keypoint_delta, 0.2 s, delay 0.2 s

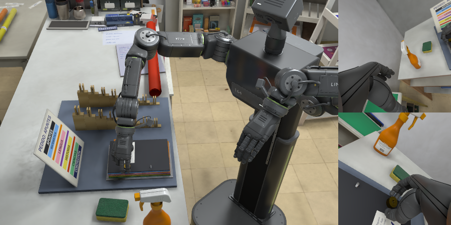R -131 927 788, 0 100 3, -15 3 -99, 26, tips 12 20 104, 20 59 106, 5 59 105, -8 34 54, -18 33 48. L 224 684 649, 0 100 0, 75 0 66, 81, tips 13 10 103, 18 -89 104, 3 -90 105, -11 -90 102, -24 -88 86. Base. Camera 990, 1 66 75, 100 -1 0

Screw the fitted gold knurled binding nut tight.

R498499502467501479536499507t501500500i500500500r500500501l500500501 L500500500500500500500501500 B500500500
